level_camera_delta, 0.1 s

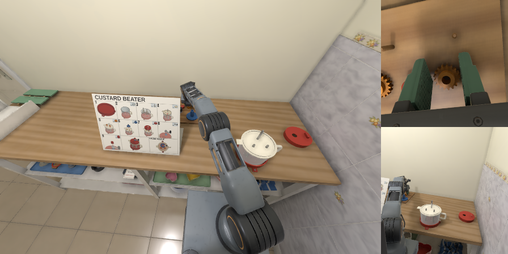R -7 585 716, 4 90 44, 100 0 -9, 34. Base. Camera 627, 0 76 65, 100 0 0

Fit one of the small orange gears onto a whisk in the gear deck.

R499502500
